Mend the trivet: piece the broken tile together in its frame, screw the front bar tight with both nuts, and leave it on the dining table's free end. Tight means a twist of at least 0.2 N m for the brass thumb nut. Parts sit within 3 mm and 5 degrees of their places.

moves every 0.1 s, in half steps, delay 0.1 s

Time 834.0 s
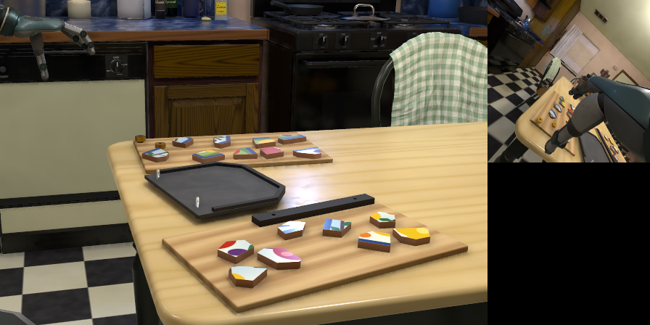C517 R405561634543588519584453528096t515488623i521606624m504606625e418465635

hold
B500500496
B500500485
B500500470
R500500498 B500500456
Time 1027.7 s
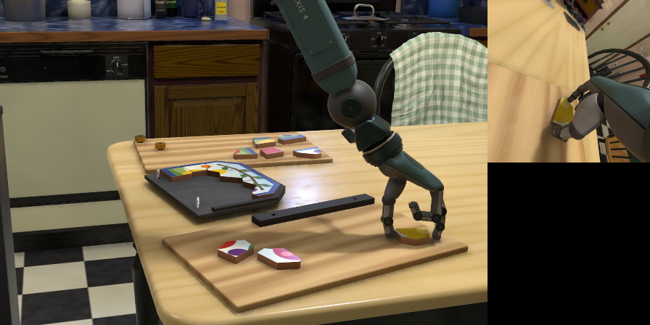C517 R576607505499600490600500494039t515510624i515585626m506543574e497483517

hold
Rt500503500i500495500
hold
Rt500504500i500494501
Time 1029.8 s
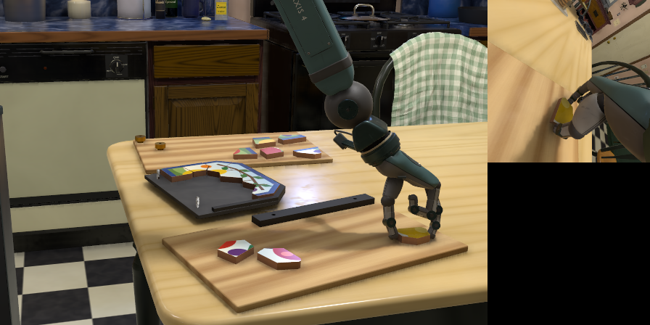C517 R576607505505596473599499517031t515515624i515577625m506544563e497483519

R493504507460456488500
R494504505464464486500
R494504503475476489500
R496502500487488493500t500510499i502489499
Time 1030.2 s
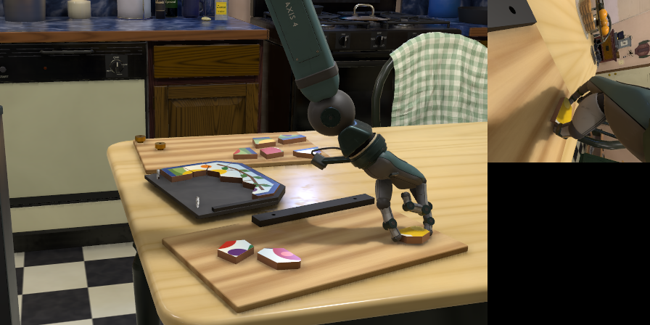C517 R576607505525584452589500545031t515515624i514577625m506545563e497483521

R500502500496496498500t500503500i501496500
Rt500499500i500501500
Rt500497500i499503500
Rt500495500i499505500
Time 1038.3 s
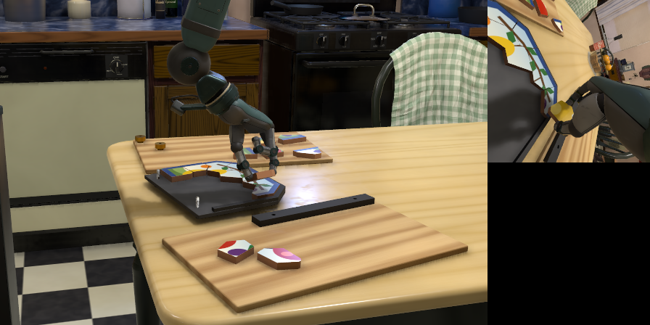C517 R508595547525592469579500562025t516519624i516573625m506544563e500461548

R401508564496466496500
R417512552495468494500
R444512535498476496500
R468510522498486498500
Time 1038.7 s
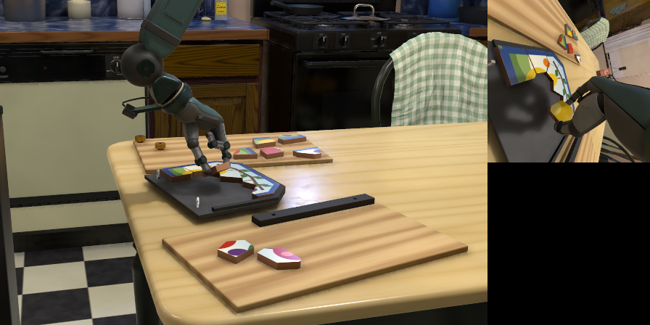C517 R491597558535589472563500578025t516519624i516573625m506544563e496469562

R487506512
R496502504500498500500
hold
hold
hold
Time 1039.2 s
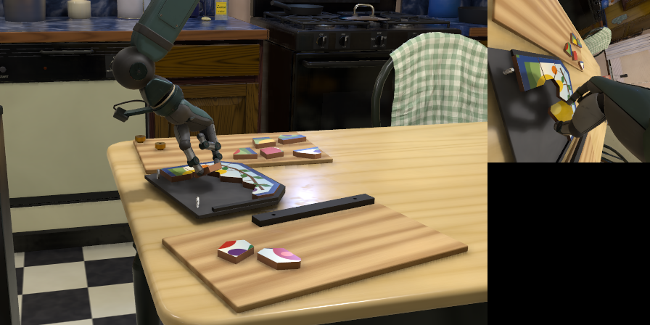C517 R489598560536589473561500580025t516519624i516573625m506544563e495471564

R500502500
R498504500
R496512500
R498522500
R500528502
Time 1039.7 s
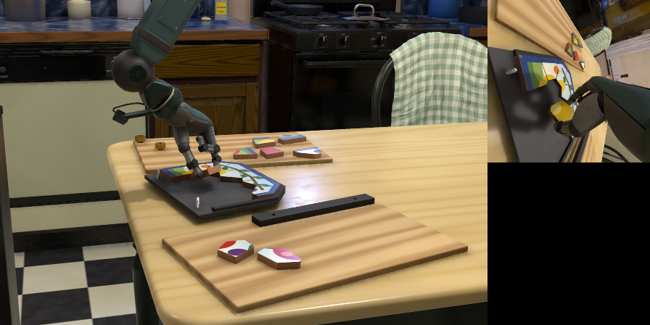C517 R489600560536589473561500580025t516519624i516573625m506544563e494473564

R500528500
R498522500
R498516500t500510499i500491499
Rt500503500i500497500
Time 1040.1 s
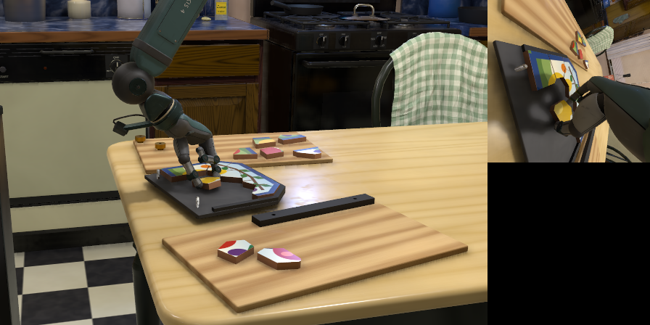C517 R489605560536589473560500580025t515519624i516573625m506544563e493478564

Rt500499500i500501500
R500500500t501497500i501503500
Rt501496500i501504500
Ri500503500
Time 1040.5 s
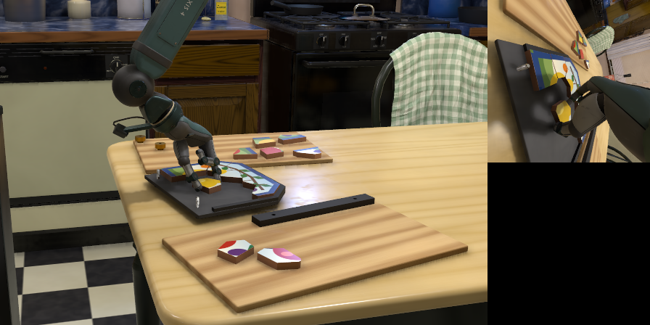C517 R489606560536589473560500580029t516516624i516576625m506544563e493478564

Rt500498500i500502500m500499504
Ri499502500m500499507
Rm500499507
Rm500500506
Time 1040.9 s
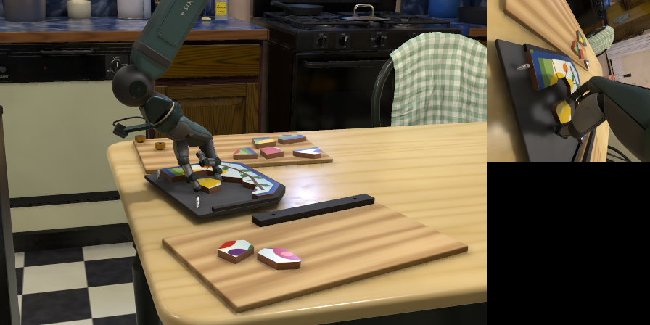C517 R489606560536589473560500580032t516514624i515579625m506543570e493478564

Rm500500504
hold
R500498500
R500488500m500500501
R502480500
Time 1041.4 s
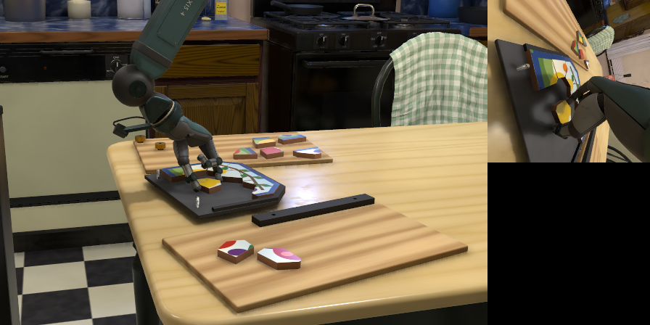C517 R489605560536589473560500580032t516514624i515579625m506543574e494477564

R505480493506510501500
R512486485514522502500
R525490471528542501500
R534490460538558502500
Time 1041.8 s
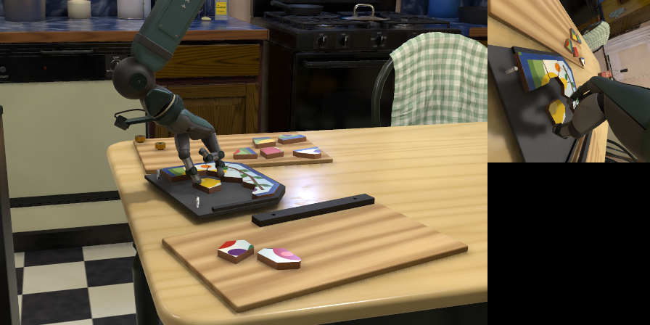C517 R491602558532592476569495572032t516514624i515579625m506543574e496475559

R533492458540558497500
R528496463536546494500
R515506476522528496500
R507512489508512497500
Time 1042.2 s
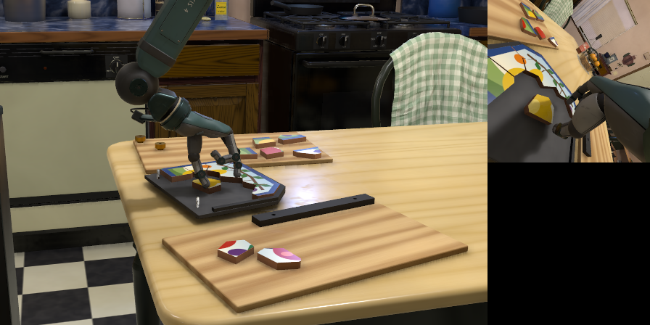C517 R497601551527596491590478537032t516514624i515579625m506543574e498477549

R502514496
R500514498
R500510498500500500500
hold
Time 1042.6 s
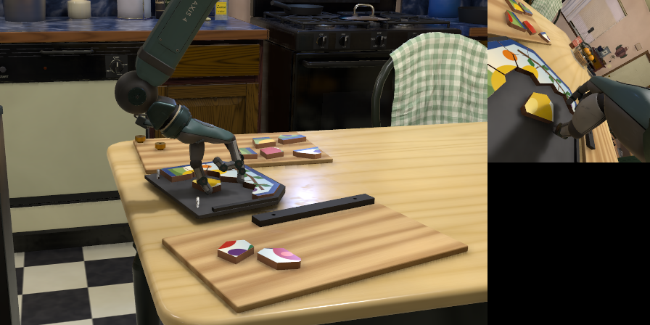C517 R497604550527596492591477535032t516514624i515579625m506543574e498480548

R500500500
Rt499500500
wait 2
R500500502
R500500504
R501500506500498500500
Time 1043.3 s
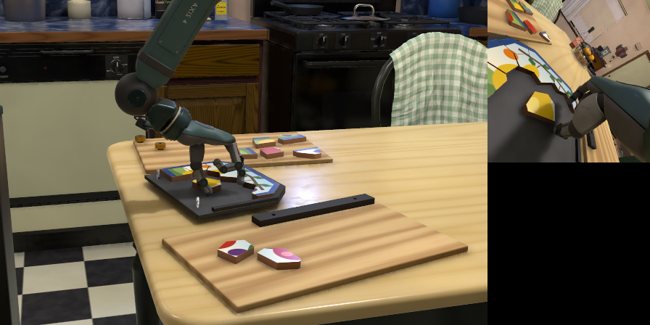C517 R497604550527596492591477535032t515514624i515579625m506543574e498480548

R501500506
R499500510500496500500
R498500516500494500500
R498500520500492500500
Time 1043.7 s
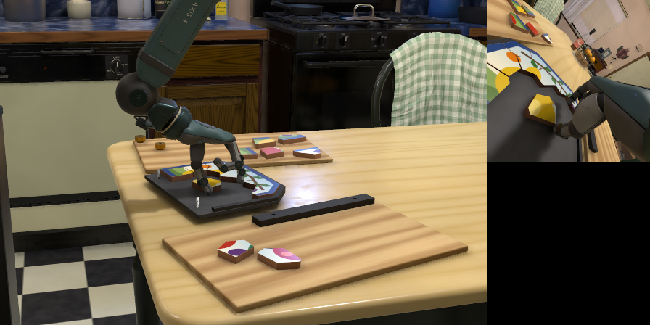C517 R497604552527596493590477537032t515514624i515579625m506543574e497480550

R497500525500492500500
R495500527500492500500t501500500
R495500527500492500500
R497500527500492500500
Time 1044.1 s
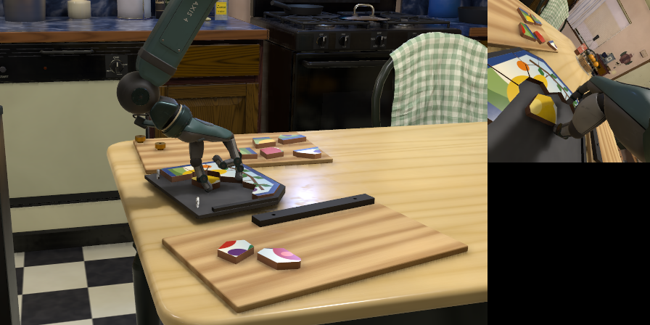C517 R496604558528596494587477543032t515514624i515579625m506543574e496480556

R497500525500492500500
R495500525500492500500t501499500
R495500525500492500500
R496500521500494500500
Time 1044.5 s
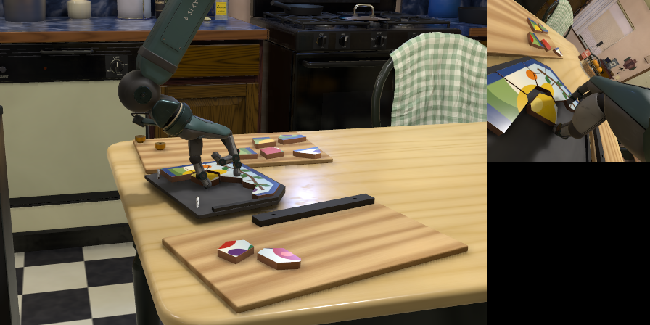C517 R496604563528596496585477548032t515514624i515579625m506543574e494479560

R500500514500496500500
hold
hold
R498500500
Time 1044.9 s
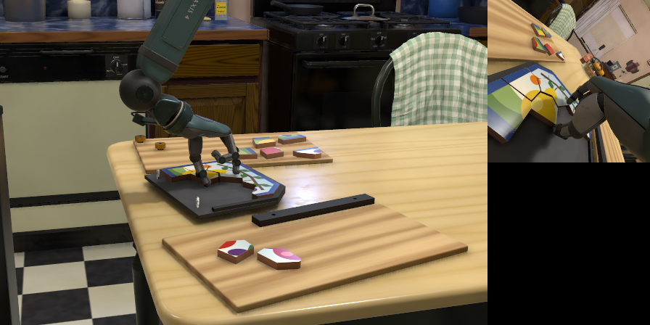C517 R496604565528596497584477550033t515513624i515579625m506543574e494479562

hold
Rt500501500
R500500500
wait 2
R500494500
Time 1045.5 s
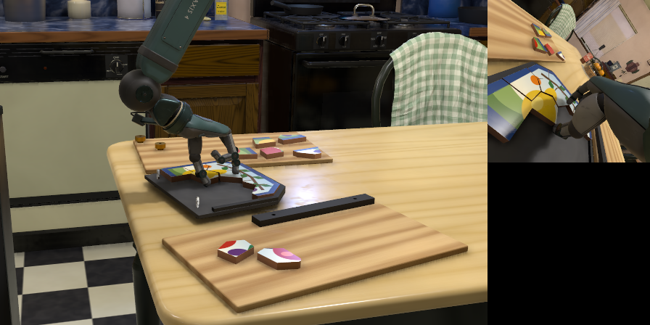C517 R495604565528596497584477550032t515514624i515579625m506543574e494479562

R500490500
R498486500502500500500
R492482503504502502500
R483486506508504503500
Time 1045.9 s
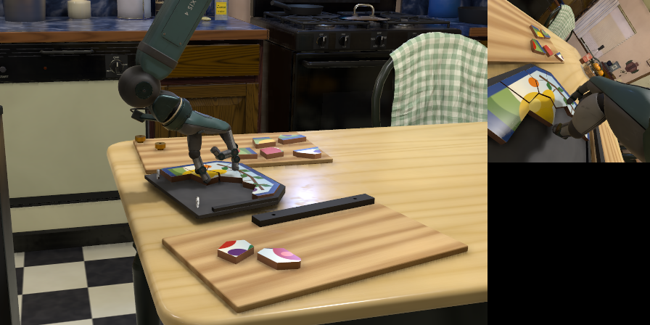C517 R495601565528596498584477549032t515514624i515579625m506543574e494477563

R475496509511506507500
R479508506509504505500
R488514503504502502500
R496516500
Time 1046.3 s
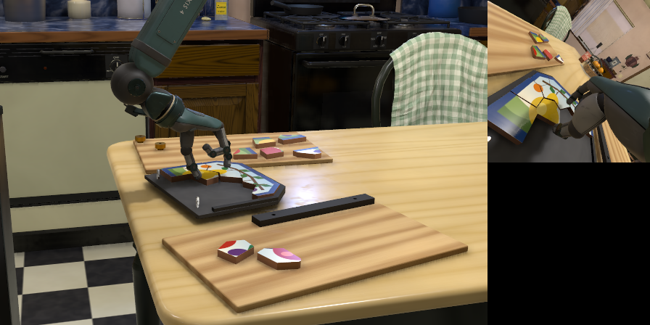C517 R491602566525597503586477545032t515514624i515579625m506543574e493479564

R500514500
R500508500
hold
hold
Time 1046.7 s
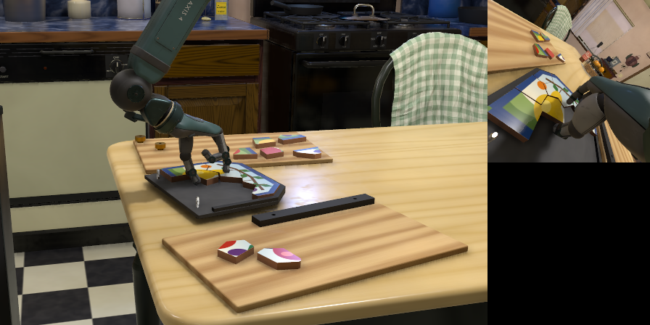C517 R490604566525597503586477545032t515514624i515579625m506543574e493481564

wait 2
R502500502
R504500504
R507500507
R507500507500500500500
R504500504
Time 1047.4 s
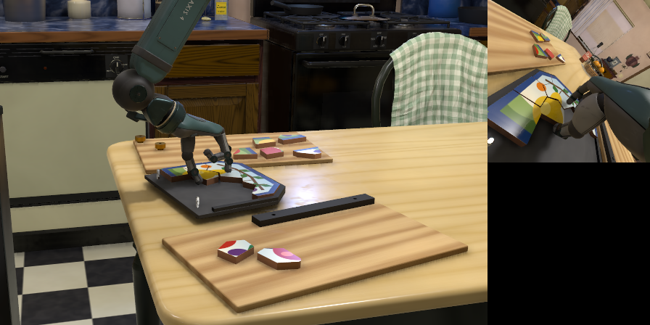C517 R492604568525597503586477545032t515514624i515579625m506543574e493480565

hold
R500500500500500500500
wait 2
R500492500
R500482500
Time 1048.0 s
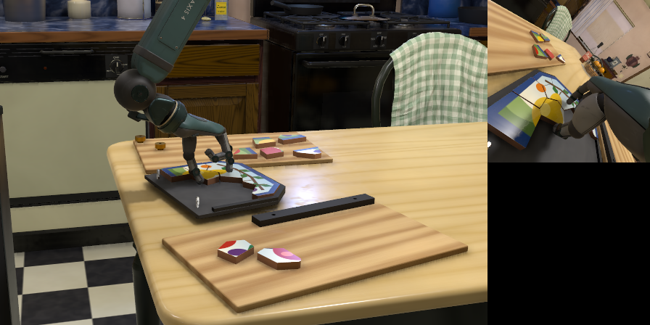C517 R492603568525597503586477546032t515514624i515579625m506543574e493479565

R502470496498500500500
R505466487494500501500t500497500i500504500
R512476464488502499500
R519490439484506498500
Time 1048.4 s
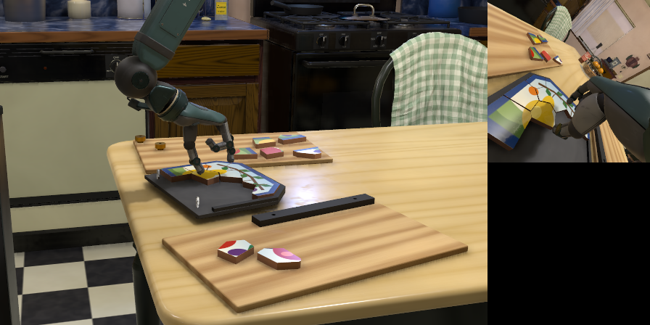C517 R493597564525597499586479546035t515512624i515582625m506543574e495473562

R528498412480512498500
R536500391478518498500
R539500379478520500500
R538500375478522500500
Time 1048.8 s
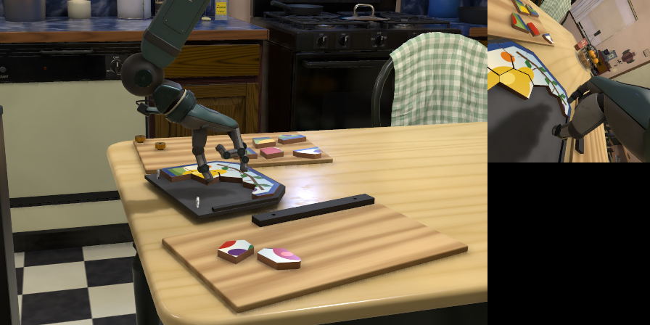C517 R500597543524595481591485539036t515512624i515583625m506543574e500470542

R540500375478520500500
R540502373478518500500
R540502373478516500500
R540500373478514502500
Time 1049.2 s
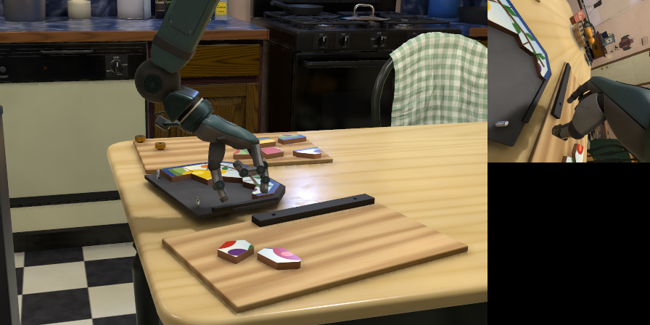C517 R509597516520591463595490528036t515511624i515583625m506543574e500467519

R540500373476510503500
R538504377476508503500
R532508392478504502500
R526512410480500504500
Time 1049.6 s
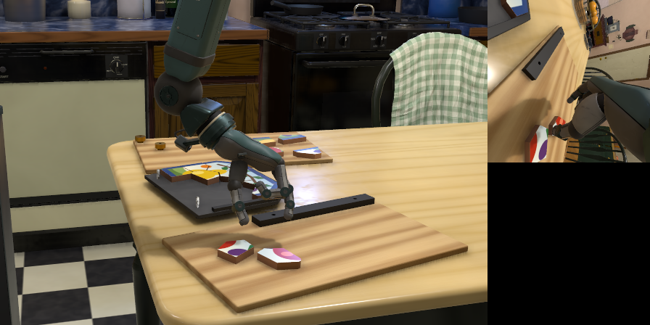C517 R517598490516584448597496524036t515511624i515583625m506543574e495465502

R515512440484498504500
R508508467488498501500
hold
R502500496
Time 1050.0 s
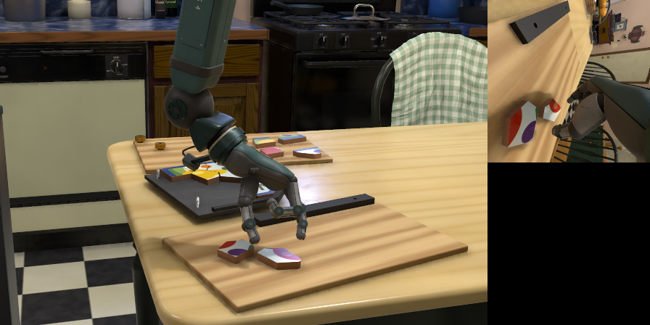C517 R519600481515579441597500525036t515511624i515583625m506543574e493468498

hold
hold
hold
R500502500
R500508500
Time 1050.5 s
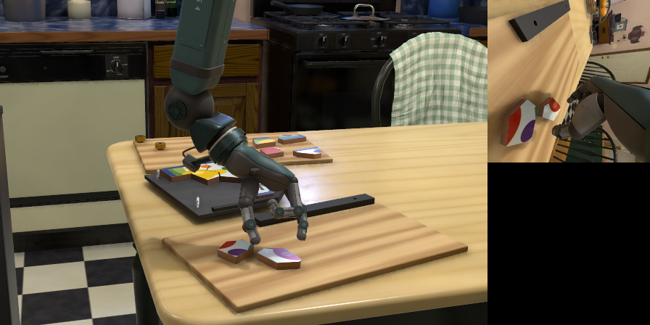C517 R519600481515579441597500525036t515511624i515583625m506543574e493468498

R500518500
R500526500498498500500
R500530500
R500528502500500500500t500502500i500499500
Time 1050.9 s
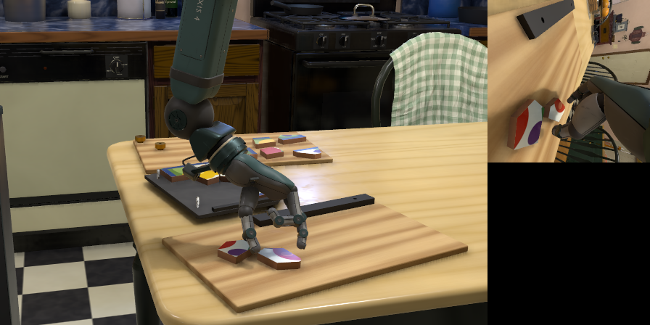C517 R519605481516579440597500526036t515511624i515583625m506543574e493473498

R500520502t500506500i500495500m500500499
R500512500t500501500i500499500m500501500
Ri500499500
Ri500501500
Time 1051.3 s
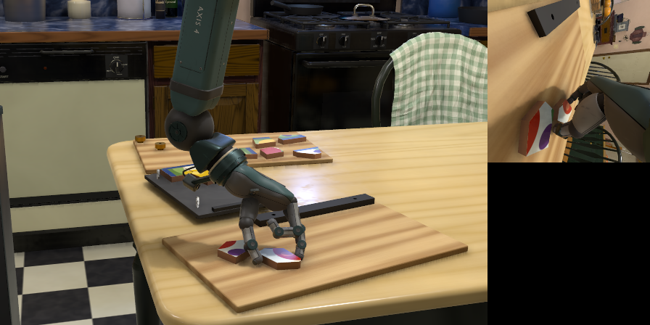C517 R520608481515579441597500526034t515514624i515580625m506544574e492476498

Rt500504500i500495500
hold
Rt500505500i500495500
Rt500504500i500495500
Rt500504500i500498500
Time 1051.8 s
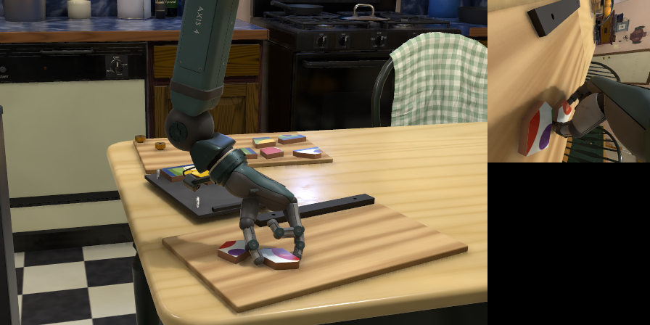C517 R519608481515579441597500526028t515517624i515576625m506544574e492476498

Rt500503500i500497500
Rt501507499i501492499m500500497
Rt501512498i501487498
Rm500500497
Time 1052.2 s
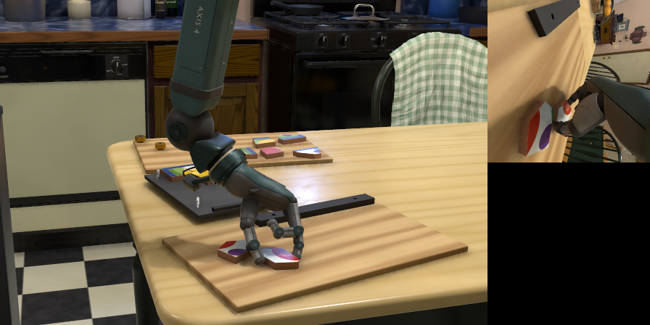C517 R519608481515579441597500526025t515519625i515574626m506544572e492476498

Rt501514497i502485497m500500497
Rm500500497
Rm500500497
Ri501485497m500500497
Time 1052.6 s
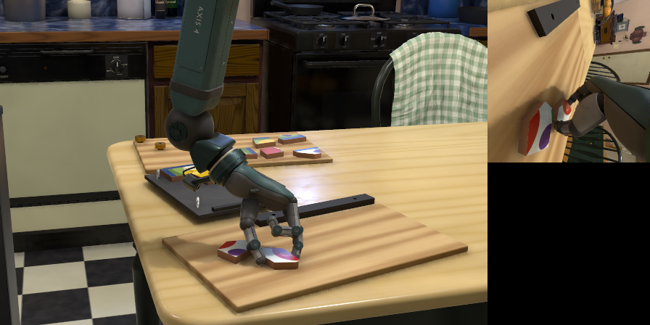C517 R520608481515579441597500525024t516520624i516573626m506544568e492476498

hold
R500494500m500500497
R500482502
R500462502504502500500t500513498m500500497
R500442504510508503500
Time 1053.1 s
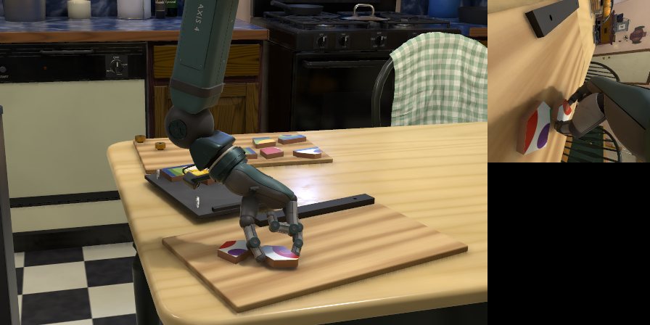C517 R520605481515579441597500525024t516520624i515573625m506544565e493472498

R499432508525518505500
R496434517539528510500
R493452529546536513500
R492472537548540515500
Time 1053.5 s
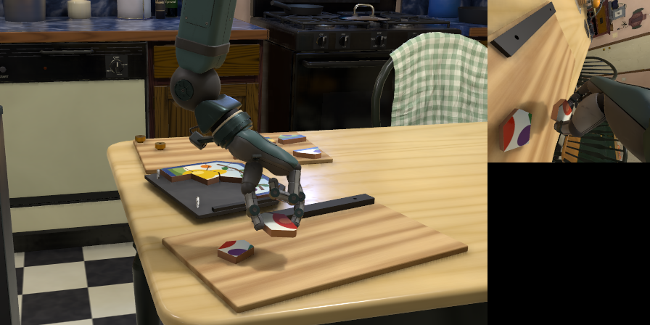C517 R519592485503591458599501510024t516520624i515573625m506544563e494452499

R491488543546542517500
R489496546542544517500
R489500546540544520500
R489500546537546522500
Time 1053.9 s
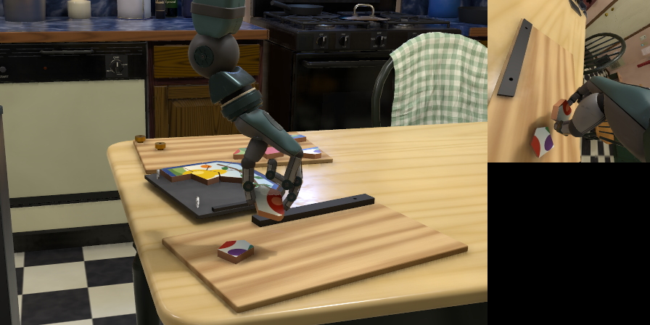C517 R515590495484598492597515481024t516520624i515573625m506544563e494445502

R489500548533548522500
R487502548529548525500
R487502548527548527500
R487502548523548528500
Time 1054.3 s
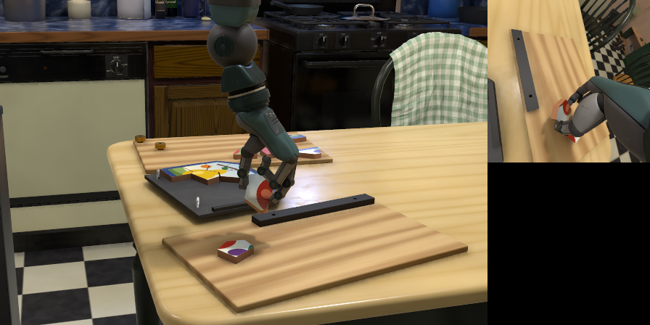C517 R512590506469592523581538456024t516520624i515573625m506544563e495443507

R488502550517548528500
R488502550514548531500
R486502550510548531500
R486502550506548532500
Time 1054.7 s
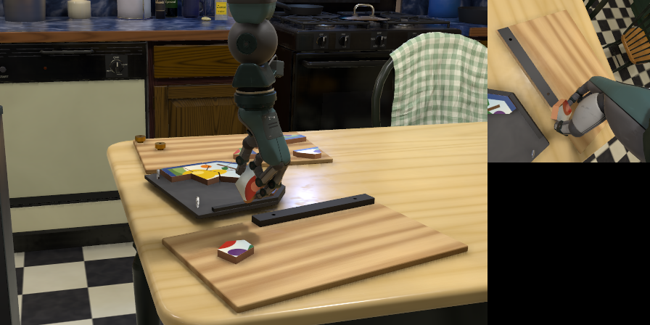C517 R509590518463580547551559438024t516520624i515573625m506544563e497444513

R484502550502546534500
R484502552498544534500
R484502552492542533500t499514497m500501500
R486500552488540534500
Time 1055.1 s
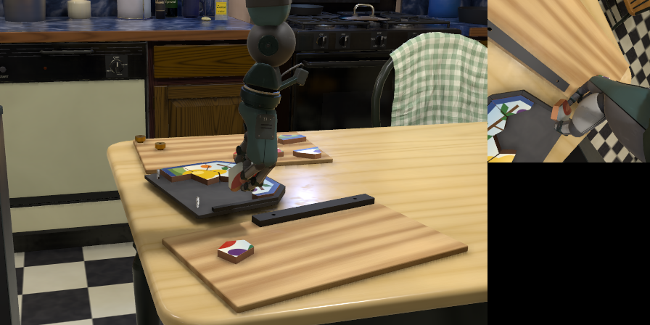C517 R505591530463571559511567427024t515520624i515573625m506544563e500447523

R484500552484536534500
R484500552480534534500
R486500554476532533500
R486500554469530532500
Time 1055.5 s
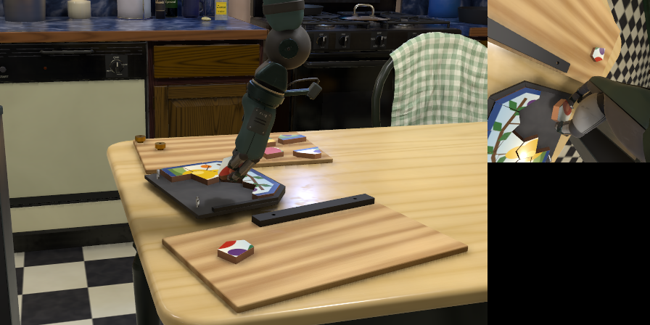C517 R502591541461570560475555420024t514520624i515573625m506545563e501452535

R486502554465528532500
R486508552463526530500
R487520546459524527500
R490530537458522523500
